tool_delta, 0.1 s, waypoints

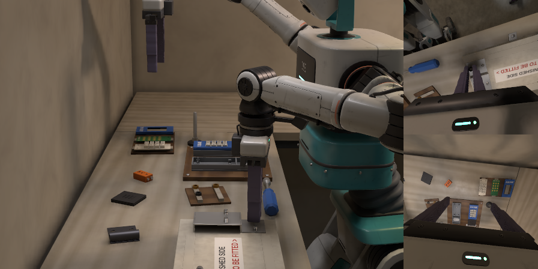R -118 292 1649, 0 100 0, 7 0 100, 128. L 102 505 1167, 0 100 0, -16 0 -99, 12. Base. Camera 560, 0 28 96, 100 0 0

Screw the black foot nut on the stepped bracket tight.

R500499500500499500500 L500500500500500526509 B500500500
